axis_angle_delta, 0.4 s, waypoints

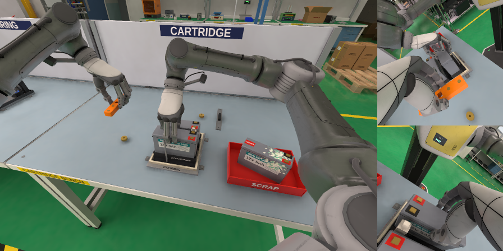R 518 -153 120, -1 0 -100, -79 61 1, 44, tips 13 20 134, 26 80 136, 7 81 136, -11 46 60. L 679 7 190, 0 0 -100, 57 82 0, 21, tips 15 -31 134, 25 -68 135, 6 -68 136, -11 -68 131. Base. Head -24 39. Camera 137 -36 482, 71 -31 -63, -40 -92 0

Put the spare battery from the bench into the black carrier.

right position: -0.1 0.0 -1.4; rotation: -0.29 -0.82 -0.49 0.3; gripper: 3.0; thumb: 0.4 3.9 -1.3; index: -0.2 -2.0 -0.5; middle: -0.1 -2.1 -0.8; ring: 0.0 0.0 0.0
left position: -0.1 0.0 0.1; gripper: 0.5; thumb: -0.2 -2.5 -0.9; index: -0.1 1.5 -0.5; middle: 0.0 0.7 -0.2; ring: 0.0 0.3 -0.1
base: 0.0 0.0 0.0
head: 0.1 0.0
